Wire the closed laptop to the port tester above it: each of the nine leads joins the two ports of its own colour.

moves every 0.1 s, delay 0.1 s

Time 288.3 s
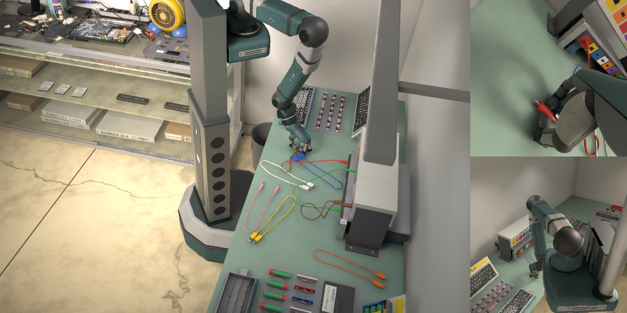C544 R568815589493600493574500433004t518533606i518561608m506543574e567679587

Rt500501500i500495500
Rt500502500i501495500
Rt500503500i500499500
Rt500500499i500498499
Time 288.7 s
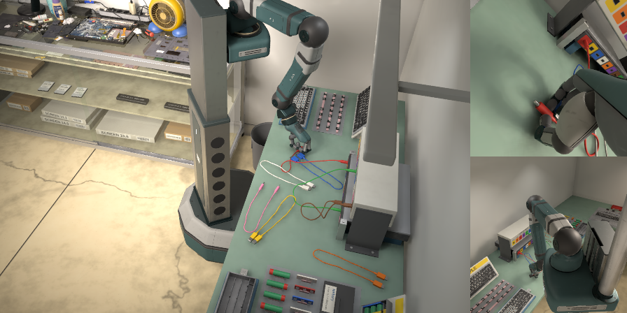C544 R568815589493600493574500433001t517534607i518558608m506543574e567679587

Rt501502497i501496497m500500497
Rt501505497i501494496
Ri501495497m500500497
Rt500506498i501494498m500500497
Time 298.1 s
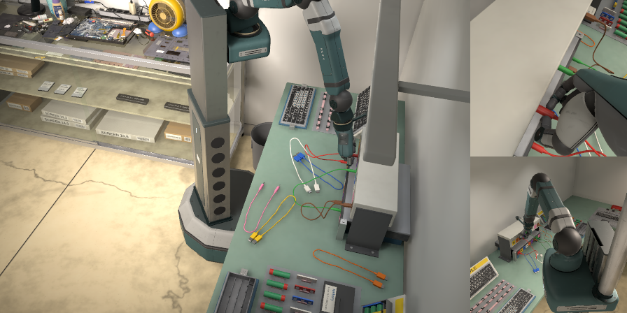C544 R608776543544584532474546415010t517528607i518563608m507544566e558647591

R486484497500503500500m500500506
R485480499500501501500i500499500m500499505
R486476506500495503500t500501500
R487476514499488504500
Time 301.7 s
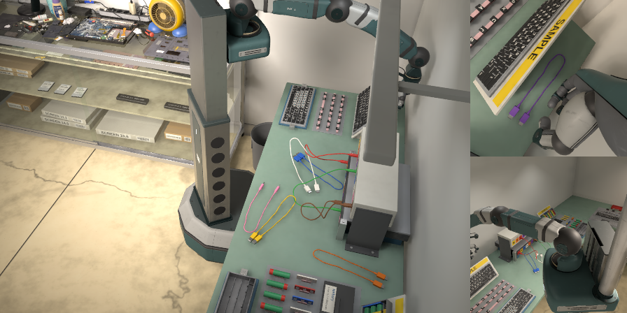C544 R666777608478580444528560575009t518530606i518564608m507543574e594680633

Rt509515505i503490502m499498491
Rt508518501i501490501
Rt507516500i500490501
Rt506510501i499490500
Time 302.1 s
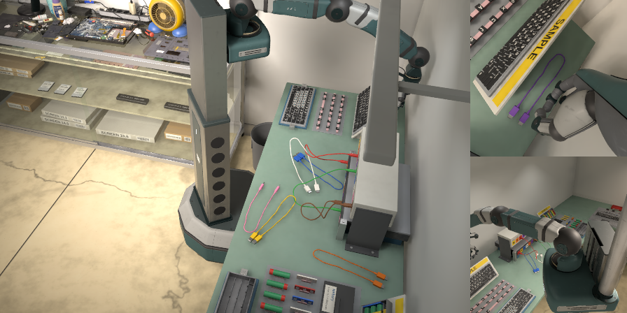C544 R666777608479580444528560575000t528544614i521553612m505540564e594679633

Rt505507501i499490500
Rt504503501i499490499
Rt503500502i500493500
Rt503499502i500497502
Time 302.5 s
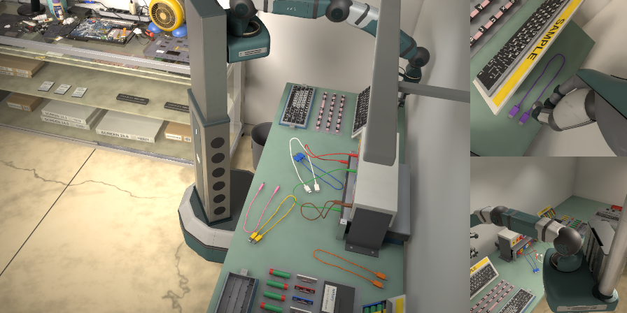C544 R666777608479580444528560575000t535550616i520543614m505540564e594679633

Rt503499502i500501504
Rt503499501i500503504
Rt493499503i500503504
Rt503498501i500502502
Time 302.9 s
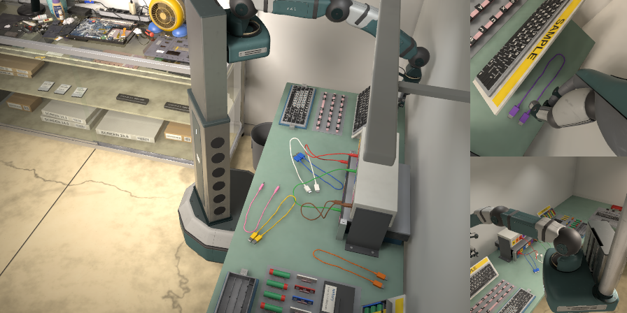C544 R666777608479580444528560575000t539548619i520543618m505540564e594679633

hold
Rt506498500
Rt506498500
Rt506499499
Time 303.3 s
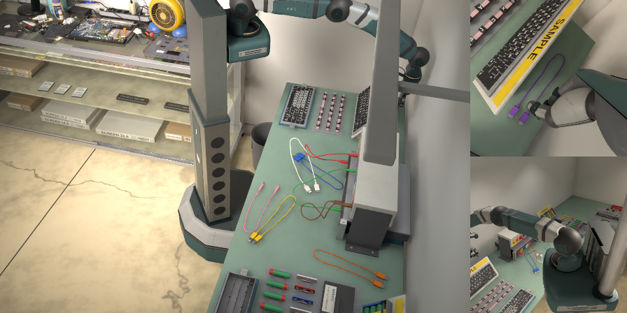C544 R666777608479580444528560575000t542546620i520545620m505540564e594679633

Rt507500498
Rt507500498
Rt507500498
Rt505500498
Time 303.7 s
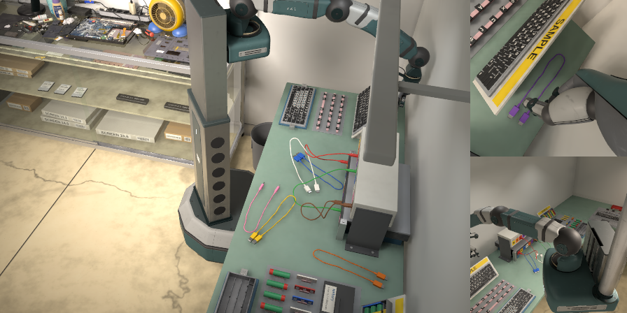C544 R666777608479580444528560575000t551545618i520545620m505540564e594679633

hold
hold
R500502500
R500507500e499506501
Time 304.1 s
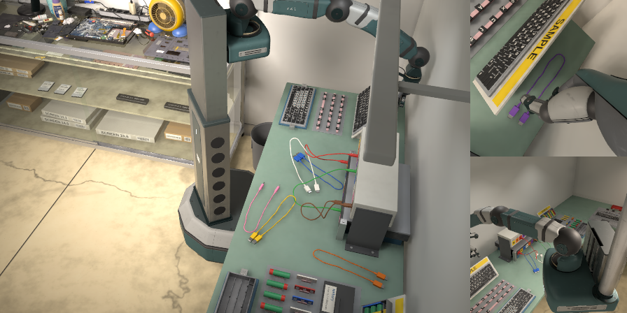C544 R666777608479580444528560575000t554545616i520545620m505540564e594680633

R500515500e499514500
R500522500e500521501
R500524500e500523500
R500520500e500519501
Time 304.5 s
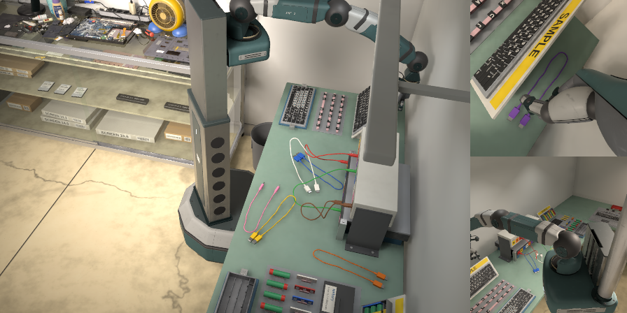C544 R666784608478580444528560575000t555545616i520545620m505540564e594688633

R500515500e499515501
R500516500e499516500
R500518500e499518501
R500520500e500520501
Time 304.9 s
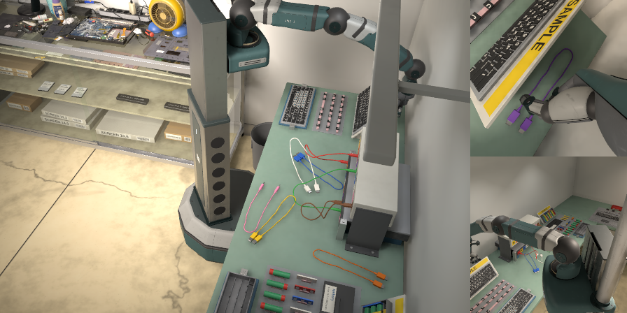C544 R666792608479580444528560575000t555545616i520545620m505540564e594695633

R500520500e499520500
R500520500e499520500
R500515500e499516500
R500508500
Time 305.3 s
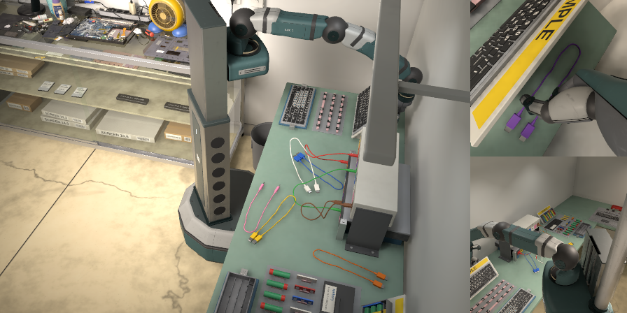C544 R666801608479580444528560575000t555545616i520545620m505540564e594704633

hold
hold
hold
hold
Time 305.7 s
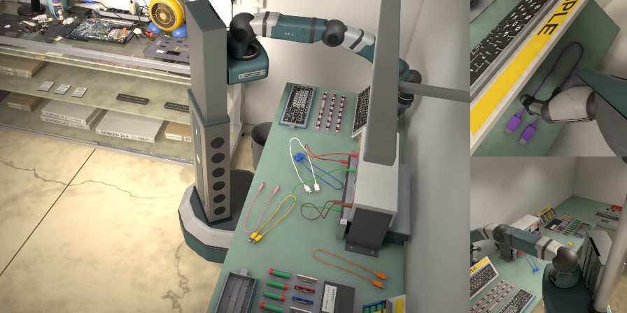C544 R666801608478580444528560575000t555545616i520545620m505540564e594704633

R498504494500498500500t500501499
R495508488500497500500
R493511482500496500500t500502499
R492513480500495500500
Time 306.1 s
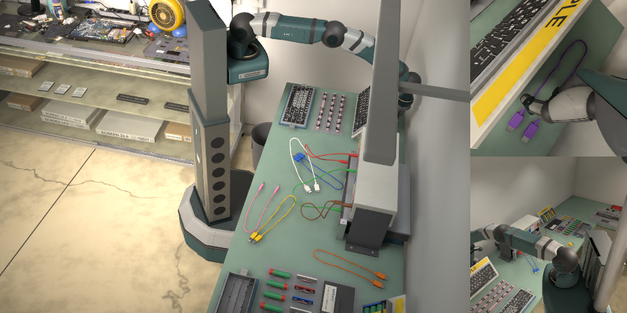C544 R664804605480580443526560575000t555546615i520545620m505540564e594705630

R493515483
R495515489500498499500
R498513495
R499510499500499500500
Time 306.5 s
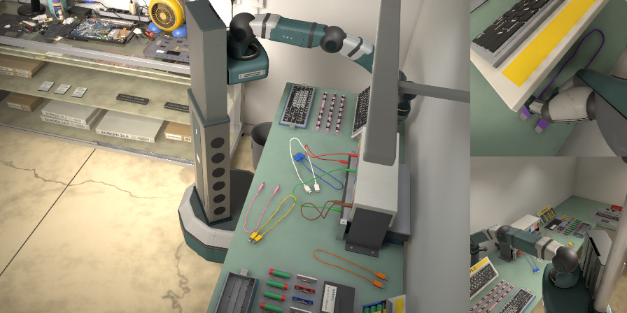C544 R662810598483580442523560576000t555547615i520545620m505540564e593709627

R500508500
R501505500
R500503500
hold
